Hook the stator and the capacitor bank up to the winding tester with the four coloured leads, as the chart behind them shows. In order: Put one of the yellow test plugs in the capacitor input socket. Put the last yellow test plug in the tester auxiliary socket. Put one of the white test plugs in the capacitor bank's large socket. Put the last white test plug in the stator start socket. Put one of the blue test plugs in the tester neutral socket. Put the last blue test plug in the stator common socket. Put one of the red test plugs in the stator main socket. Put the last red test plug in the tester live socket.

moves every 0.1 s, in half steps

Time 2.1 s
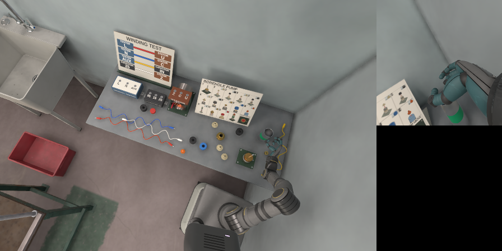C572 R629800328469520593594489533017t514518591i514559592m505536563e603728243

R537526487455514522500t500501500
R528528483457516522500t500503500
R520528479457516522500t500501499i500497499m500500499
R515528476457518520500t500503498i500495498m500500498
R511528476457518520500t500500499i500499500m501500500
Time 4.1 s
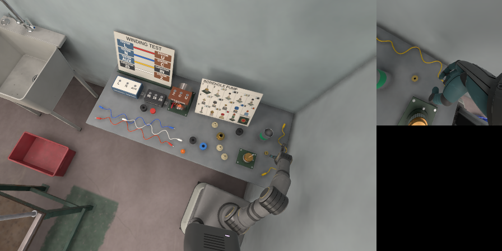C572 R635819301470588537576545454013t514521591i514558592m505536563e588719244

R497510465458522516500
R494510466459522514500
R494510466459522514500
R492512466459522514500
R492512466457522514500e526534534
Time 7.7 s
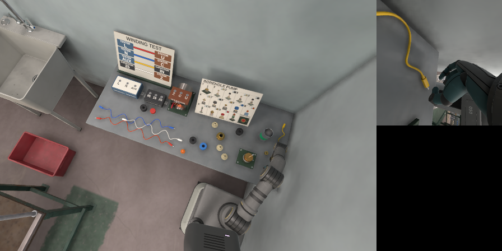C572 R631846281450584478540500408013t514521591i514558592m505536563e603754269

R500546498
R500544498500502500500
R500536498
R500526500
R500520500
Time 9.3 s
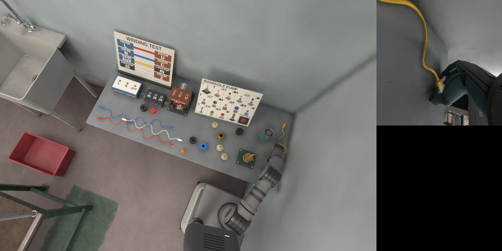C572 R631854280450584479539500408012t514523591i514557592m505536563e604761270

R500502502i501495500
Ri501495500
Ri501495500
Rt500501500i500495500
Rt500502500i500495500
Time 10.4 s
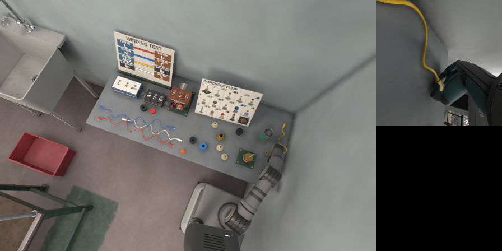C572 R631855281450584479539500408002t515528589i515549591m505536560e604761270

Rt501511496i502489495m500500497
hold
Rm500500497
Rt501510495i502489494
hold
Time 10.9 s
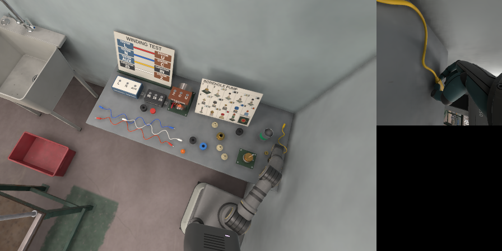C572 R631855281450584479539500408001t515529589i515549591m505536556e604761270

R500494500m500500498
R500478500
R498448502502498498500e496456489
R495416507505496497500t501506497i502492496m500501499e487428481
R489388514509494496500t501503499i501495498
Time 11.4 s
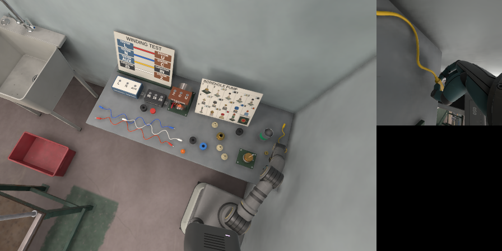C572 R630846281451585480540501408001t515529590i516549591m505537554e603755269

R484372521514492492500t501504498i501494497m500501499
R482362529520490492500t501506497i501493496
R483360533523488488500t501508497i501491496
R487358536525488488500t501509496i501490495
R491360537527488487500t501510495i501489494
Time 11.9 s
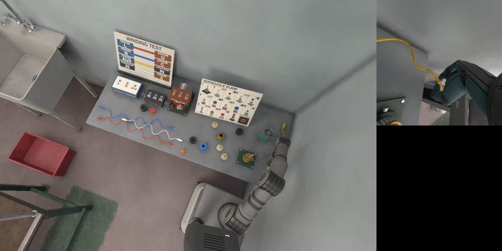C572 R628818288459590489547511412002t515528590i515549592m505537553e594733261

R495360538529486485500t501511495
R499360536532486484500
R501360537532484484500i502489493
R505362538534484482500
R509362538534484482500
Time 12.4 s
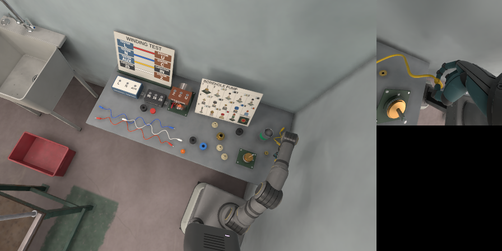C572 R628789296470595507558524422000t513529589i522547591m505537553e584720249

R512362541536484481500
R514364541536484481500
R514364541539484479500
R517364540539484479500t505509496
R519364540539482479500
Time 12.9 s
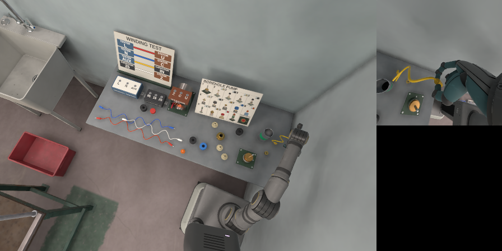C572 R631761306482594530571533437000t513530589i522547591m505537553e578714241

R519366538539482479500
R519366538539482479500t505510495i496490493
R520368534539482479500
R521370530539482477500
R522374525541482477500i502490495
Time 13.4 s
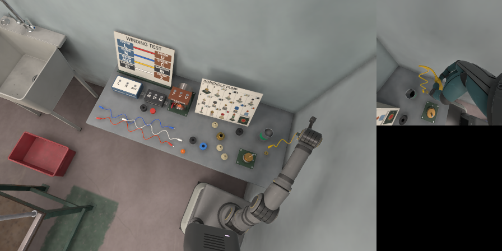C572 R635733314491585552583535457001t518529590i515548591m505537553e576713237

R519376520541482477500
R513382517539480479500
R505394517536480481500
R497412516532480484500
R489436514525484486500
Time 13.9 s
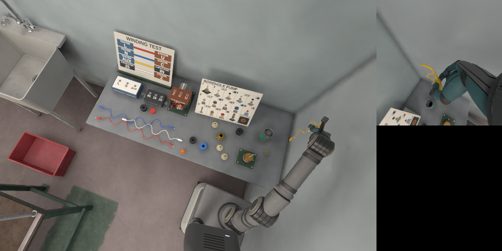C572 R637711318493570571592531478001t518529590i515548591m505537553e575712234

R489462512516490491500
R493482507
Rt500510495i502490493
Rt499506498i501493496
Rt499503499i501496498
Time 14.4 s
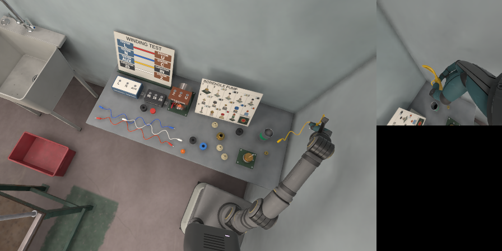C572 R635707319493566575594530483002t517528590i515548591m505537553e574711233

hold
hold
hold
hold
hold
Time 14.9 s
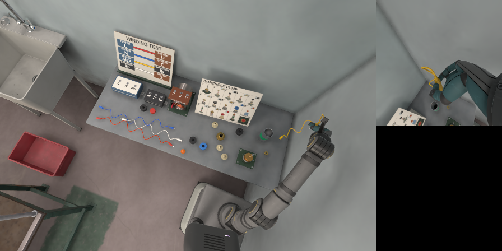C572 R635707319493566575594530482002t517528590i516549591m505537553e574711233

R504500503500498500500
hold
hold
hold
hold
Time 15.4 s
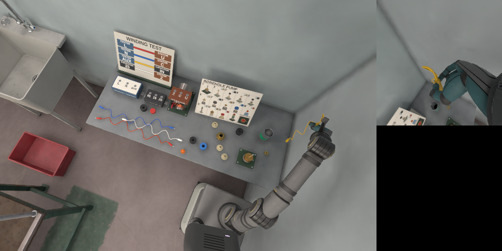C572 R636707319492566575594530483002t517528590i516549591m505537553e574712233

hold
hold
hold
hold
hold
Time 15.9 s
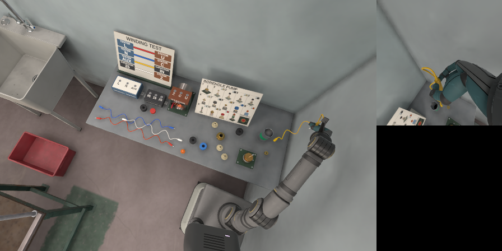C572 R636707319492566575594530483002t517528590i516549591m505537553e574712233

Rt499504498i501495497
hold
hold
hold
hold
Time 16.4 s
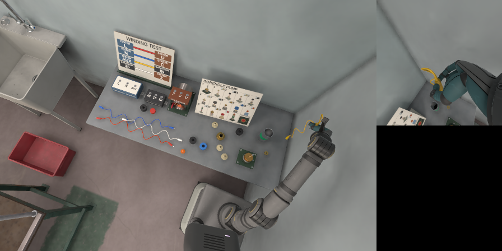C572 R636707319492566575594530483003t516528590i516549591m505537553e574712233

hold
hold
hold
hold
hold
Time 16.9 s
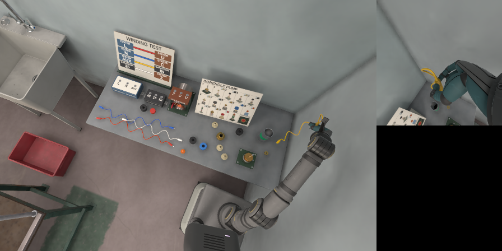C572 R636707319492566575594530483003t516528590i516549591m505537553e574712233

hold
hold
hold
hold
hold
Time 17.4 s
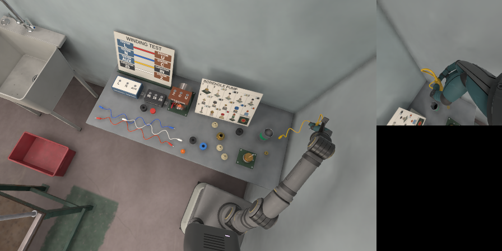C572 R636707319492566575594530483003t516528590i516549591m505537553e574712233

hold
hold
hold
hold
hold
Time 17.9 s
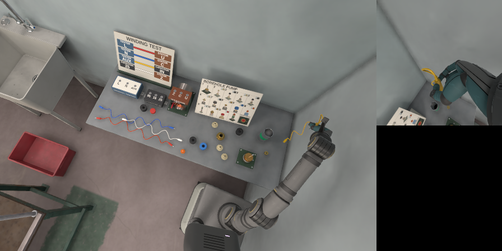C572 R636707319492566575594530483003t516528590i516549591m505537553e574712233

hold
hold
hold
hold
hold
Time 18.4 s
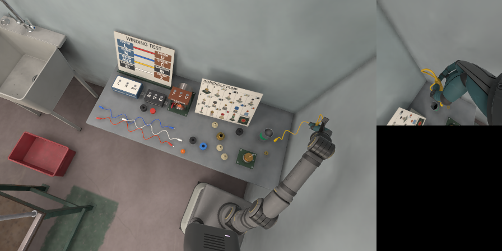C572 R636707319492566575594530483003t516528590i516549591m505537553e574712233

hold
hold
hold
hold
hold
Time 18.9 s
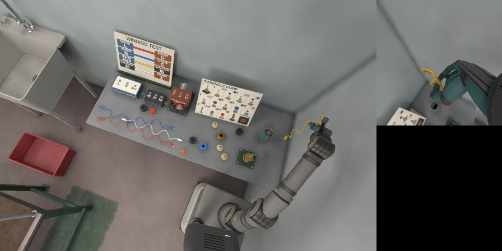C572 R636707319492566575594530483003t516528590i516549591m505537553e574712233

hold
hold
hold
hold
Rt499504499
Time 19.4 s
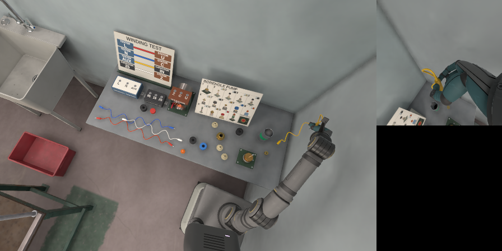C572 R636707319492566575594530483003t516528590i516549591m505537553e574712233

hold
hold
B500503500
B499508500
B499515501
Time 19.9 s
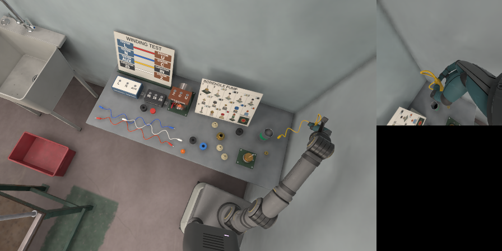C572 R634707320492566575594530483003t515527590i516548591m505537553e573712233

B498523501
B497530502
B496536502
B496542502
B496548502
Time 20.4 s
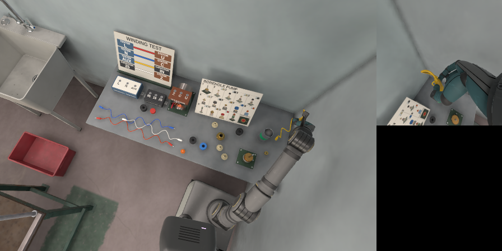C572 R617707325492566575594530484003t515527590i516548591m505537553e558712238

B495554503
B495558503
B494563503
B494567503
B493571503
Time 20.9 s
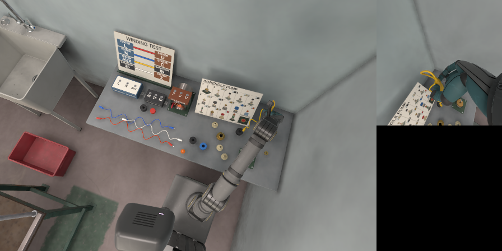C572 R586707336491566574594530485003t515527590i516548591m505537553e529712248

B494574504
B493576504
B493578504
B492579504
B493579504
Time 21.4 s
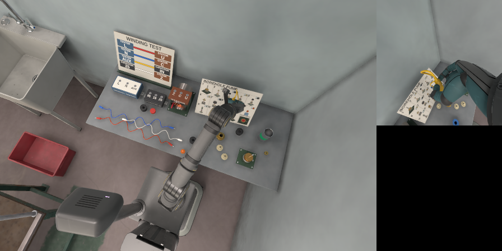C572 R548707348490566574595530486003t515527590i516548591m505537553e492712259

B493579504
B493578504
B493577504
B493575503
B493573503
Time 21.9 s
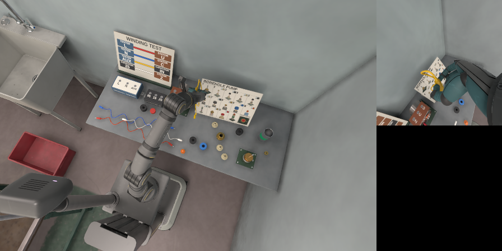C572 R509707360489566574595529487003t515527590i516548591m505537553e455712270

B493569503
B494565503
B495561503
B495556503
B495551503
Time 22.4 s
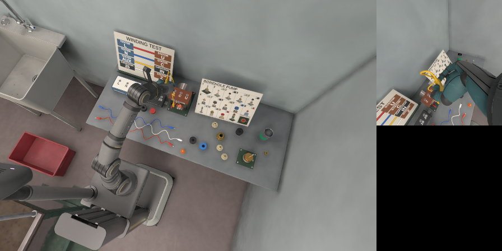C572 R477707369489566574595529488003t515527590i516548591m505537553e423712279

B496545502
Rt501505498 B497539502
B497532502
B497526502
B498519501
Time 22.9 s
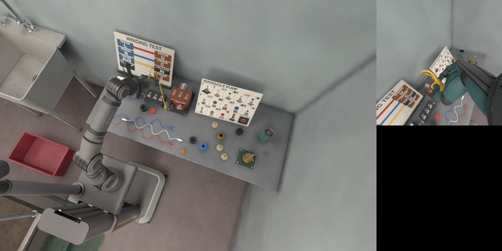C572 R460707374488566574595529489003t515528590i516548591m505537553e405712284

B499512500
hold
hold
hold
hold
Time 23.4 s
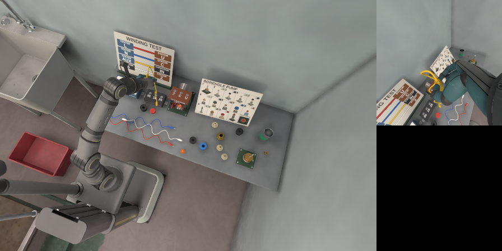C572 R459707375488566574595530489003t515528590i516548591m505537553e402712285

hold
hold
hold
hold
hold
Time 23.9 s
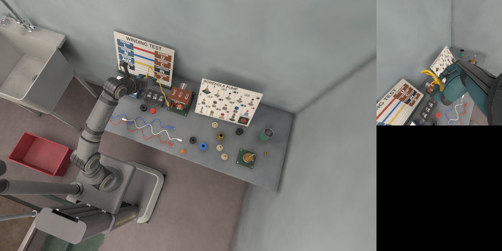C572 R458707375488566574595530489003t515528590i516548591m505537553e402712285

hold
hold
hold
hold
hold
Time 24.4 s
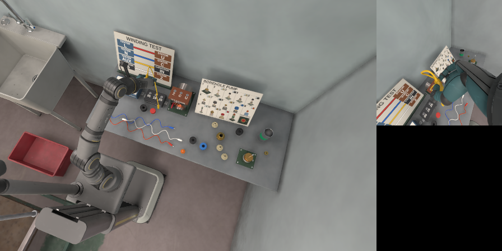C572 R458707375488566574595530489003t515528590i516548591m505537553e402712285

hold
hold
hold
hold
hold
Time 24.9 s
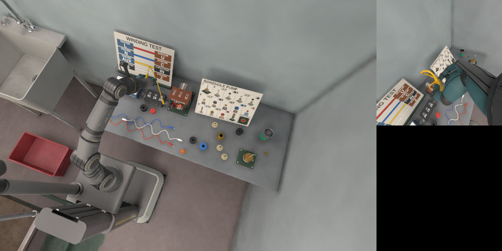C572 R458707375488566574595530489003t515528590i516548591m505537553e402712285

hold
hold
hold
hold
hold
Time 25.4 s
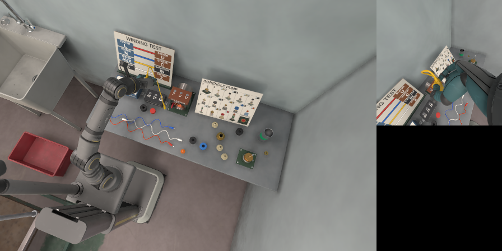C572 R458707375488566574595530489003t515528590i516548591m505537553e402712285

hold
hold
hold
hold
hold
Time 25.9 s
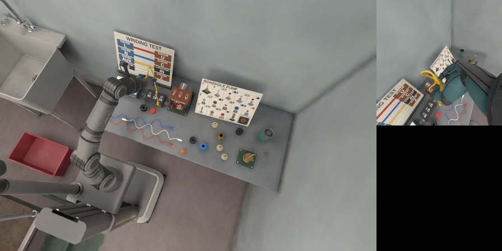C572 R458707375488566574595530489003t515528590i516548591m505537553e402712285

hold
Rt501505498i500496498
hold
hold
hold
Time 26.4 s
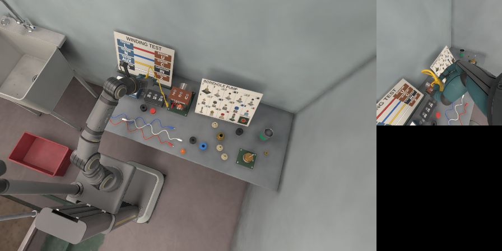C572 R458707375488566574595530489003t515528590i515549591m505537553e402712285

hold
hold
hold
hold
hold
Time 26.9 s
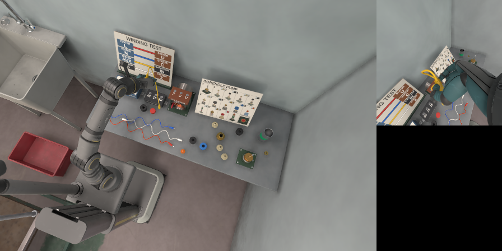C572 R458707375488566574595530489003t515528590i515549591m505537553e402712285

hold
hold
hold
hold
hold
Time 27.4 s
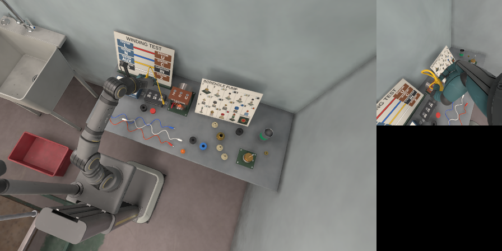C572 R458707375488566574595530489003t515528590i515549591m505537553e402712285

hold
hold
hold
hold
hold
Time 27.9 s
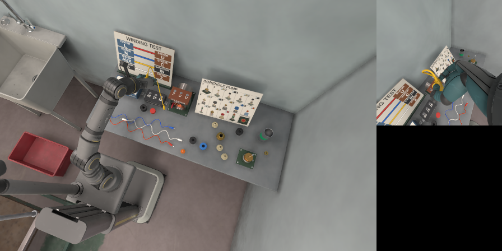C572 R458707375488566574595530489003t515528590i515549591m505537553e402712285

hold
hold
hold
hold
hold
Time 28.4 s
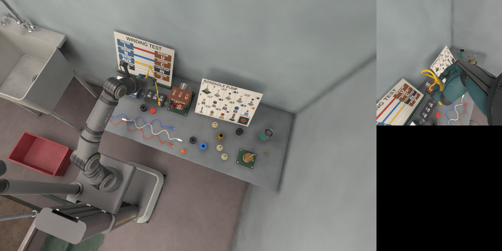C572 R458707375488566574595530489003t515528590i515549591m505537553e402712285

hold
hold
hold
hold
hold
